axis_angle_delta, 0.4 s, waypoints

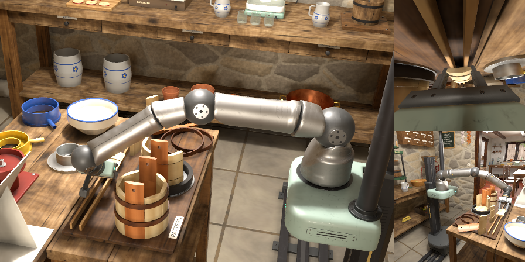R 721 19 43, 1 -70 -71, 100 1 0, 53. Base. Camera 187 1356 1042, 15 -85 -50, -98 -20 4

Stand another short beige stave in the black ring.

position: 0.0 0.0 2.4; gripper: 4.3
base: 0.0 0.0 0.0
